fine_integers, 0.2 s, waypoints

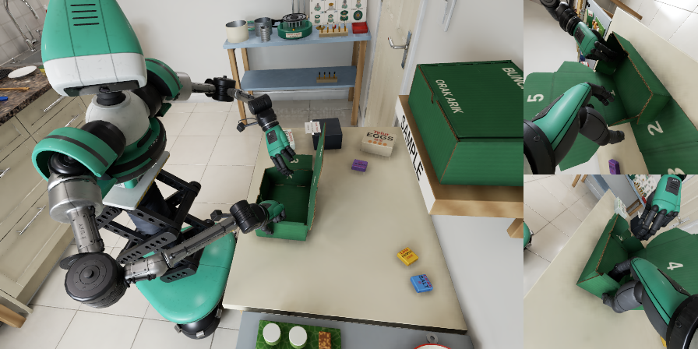R 521 -119 46, 20 3 -98, 7 100 4, 18, tips 16 32 123, 23 65 124, 7 65 126, -10 43 56, -22 42 51. L 542 103 109, 49 10 -86, -14 99 3, 63, tips 15 -7 125, 24 -85 126, 6 -85 125, -10 -41 64, -22 -40 58. Base. Camera 681 -636 784, -23 69 -69, 97 20 -11
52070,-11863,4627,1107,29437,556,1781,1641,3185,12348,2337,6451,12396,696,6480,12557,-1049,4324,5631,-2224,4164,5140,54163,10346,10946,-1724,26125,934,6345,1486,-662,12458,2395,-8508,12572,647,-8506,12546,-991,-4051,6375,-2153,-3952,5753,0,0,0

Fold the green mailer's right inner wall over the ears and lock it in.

51961,-11868,3884,1108,29618,516,281,1690,3821,12102,2260,6443,12394,671,6355,12530,-1049,4224,5831,-2172,4165,5137,53774,10377,11152,-4599,26494,-39,9410,1486,1038,12358,2395,-10208,12572,647,-10206,12546,-989,-4036,6499,-2153,-3952,5953,2,0,0
